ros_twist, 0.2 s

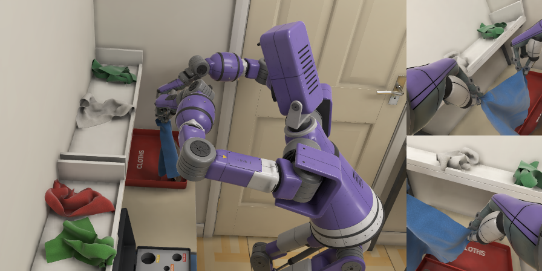R 588 -243 267, 1 40 -92, 98 17 8, 0, tips 15 39 125, 23 49 125, 8 50 126, -10 43 56. L 551 -88 344, 17 -13 -98, -95 23 -19, 0, tips 15 -41 125, 25 -49 125, 7 -46 125, -10 -43 56. Base. Camera 242 1267 1305, 10 -80 -59, -98 -19 9

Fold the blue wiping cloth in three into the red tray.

right_twist: {linear: {x: 0.010, y: -0.059, z: 0.022}, angular: {x: -0.32, y: -0.05, z: -0.14}}
right_gripper: {position: 0.000}
right_thumb: {thumb_x: 0.000, thumb_y: 0.000, thumb_z: 0.000}
right_index: {index_x: 0.000, index_y: 0.000, index_z: 0.000}
right_middle: {middle_x: 0.000, middle_y: 0.000, middle_z: 0.000}
right_ring: {ring_x: 0.000, ring_y: 0.000, ring_z: 0.000}
left_twist: {linear: {x: 0.007, y: -0.037, z: -0.024}, angular: {x: -0.05, y: -0.03, z: 0.15}}
left_gripper: {position: 0.000}
left_thumb: {thumb_x: 0.000, thumb_y: 0.000, thumb_z: 0.000}
left_index: {index_x: 0.000, index_y: 0.000, index_z: 0.000}
left_middle: {middle_x: 0.000, middle_y: 0.000, middle_z: 0.000}
left_ring: {ring_x: 0.000, ring_y: 0.000, ring_z: 0.000}
cmd_vel: {linear: {x: 0.000, y: 0.000}, angular: {z: 0.00}}
